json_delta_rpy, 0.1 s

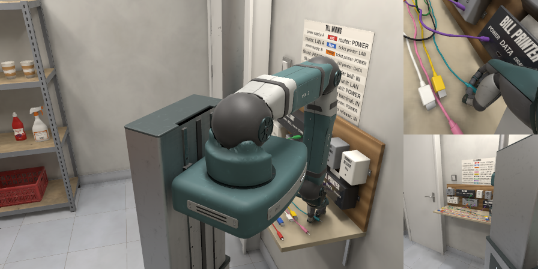R 100 483 876, -7 2 -100, 21 98 0, 1, tips 18 35 106, 19 58 108, 6 43 74. Base. Camera 341 -522 1664, -53 74 -41, 82 57 -3

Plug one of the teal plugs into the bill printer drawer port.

{"arm": {"grip": 0.00}}
